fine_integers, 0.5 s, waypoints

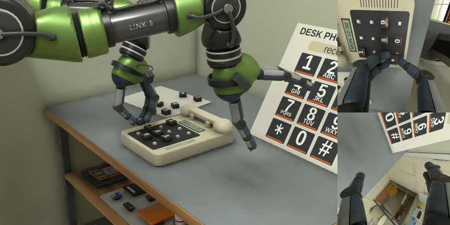R 534 -300 1011, 72 -12 -68, 67 -12 73, 126, tips 0 -75 146, 12 74 147, -12 74 147. L 378 28 918, 12 -1 -99, -98 -15 -12, 14, tips 0 16 145, 12 -16 146, -12 -16 147. Base. Camera 23 -1002 1339, 36 86 -35, 92 -40 -3
53412,-29998,101149,18624,15598,6827,12610,0,-7493,14555,1151,7372,14670,-1152,7373,14670,37847,2764,91754,-23269,19993,-1509,1422,0,1554,14522,1152,-1573,14635,-1151,-1583,14683,0,0,0

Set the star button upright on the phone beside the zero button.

53392,-29990,101158,18617,15599,6829,12610,0,-7483,14560,1151,7360,14675,-1151,7360,14675,37415,2364,90994,-23801,19736,-758,0,0,712,14215,1151,-891,14384,-1151,-783,14383,1,8,1
